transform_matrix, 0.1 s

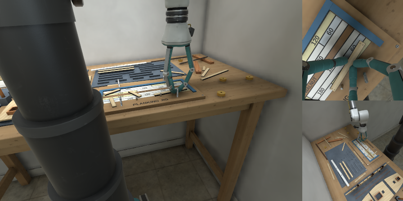R 188 -293 845, 0 0 -100, -100 -1 0, 8, tips 0 -17 200, 6 4 200, -5 4 200. Base. Camera -240 -78 1070, 84 -25 -49, -32 -95 -6
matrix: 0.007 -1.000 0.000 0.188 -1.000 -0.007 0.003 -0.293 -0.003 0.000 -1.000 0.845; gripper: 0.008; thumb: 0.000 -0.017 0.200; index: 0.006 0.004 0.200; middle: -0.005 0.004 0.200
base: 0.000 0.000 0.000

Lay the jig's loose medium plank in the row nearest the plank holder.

matrix: 0.007 -1.000 0.000 0.188 -1.000 -0.007 0.003 -0.293 -0.003 0.000 -1.000 0.844; gripper: 0.000; thumb: 0.000 -0.007 0.197; index: -0.002 -0.002 0.196; middle: 0.004 -0.002 0.196
